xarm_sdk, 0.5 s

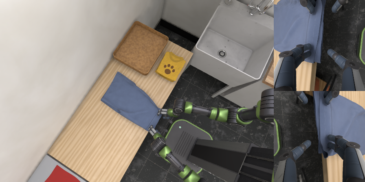R 416 -58 7, 51 38 -78, 84 0 55, 44, tips 0 -31 146, 12 30 147, -12 29 146. L 417 64 8, 51 -37 -77, -83 0 -55, 43, tips 0 31 146, 12 -29 147, -12 -29 147. Base. Camera 509 154 1373, 12 -20 -97, -86 -51 0
right.set_servo_cartesian([416.5, -58.3, 7.5, 144.7, -18.3, 102.6])
right.set_gripper_position(294)
right.move_thumb(0.0, -31.3, 145.5)
right.move_index(11.5, 29.7, 146.5)
right.move_middle(-11.5, 29.1, 146.2)
left.set_servo_cartesian([416.8, 63.5, 8.1, -144.5, -18.1, -102.4])
left.set_gripper_position(289)
left.move_thumb(0.0, 30.7, 145.9)
left.move_index(11.5, -29.4, 146.7)
left.move_middle(-11.5, -29.0, 146.7)
base.move(0.0, 0.0, 0.0)

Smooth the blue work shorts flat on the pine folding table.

right.set_servo_cartesian([424.2, -60.3, 9.7, 128.0, -14.1, 107.4])
right.set_gripper_position(286)
right.move_thumb(0.0, -31.5, 145.5)
right.move_index(11.5, 30.0, 146.5)
right.move_middle(-11.5, 28.0, 146.8)
left.set_servo_cartesian([424.4, 64.2, 9.7, -128.1, -13.9, -107.0])
left.set_gripper_position(290)
left.move_thumb(0.0, 30.2, 146.0)
left.move_index(11.5, -29.5, 146.5)
left.move_middle(-11.5, -29.3, 146.8)
